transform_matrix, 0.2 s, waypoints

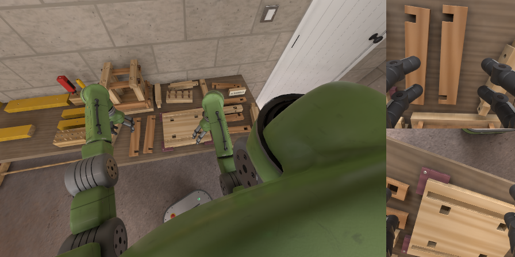R 360 -285 172, 0 0 -100, 0 100 0, 126, tips 18 -74 147, 18 74 147, -18 74 147, -18 -74 147. L 604 89 186, 0 0 -100, 35 94 -1, 67, tips 18 41 147, 18 -42 147, -18 -42 147, -18 42 147. Base. Head -31 59. Camera 91 -35 833, 44 -26 -86, -51 -86 0
right matrix: -1.000 0.000 -0.001 0.360 0.000 1.000 0.000 -0.285 0.001 0.000 -1.000 0.172; gripper: 0.126; thumb: 0.018 -0.074 0.147; index: 0.018 0.074 0.147; middle: -0.018 0.074 0.147; ring: -0.018 -0.074 0.147
left matrix: -0.937 0.349 -0.004 0.604 0.349 0.937 -0.004 0.089 0.002 -0.005 -1.000 0.186; gripper: 0.067; thumb: 0.018 0.041 0.147; index: 0.018 -0.042 0.147; middle: -0.018 -0.042 0.147; ring: -0.018 0.042 0.147
base: 0.000 0.000 0.000
head: -0.537 1.037

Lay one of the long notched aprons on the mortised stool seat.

right matrix: -1.000 0.000 0.000 0.360 0.000 1.000 0.000 -0.285 0.000 0.000 -1.000 0.172
left matrix: -0.937 0.349 0.000 0.605 0.349 0.937 0.004 0.089 0.001 0.003 -1.000 0.137; thumb: 0.018 0.042 0.147
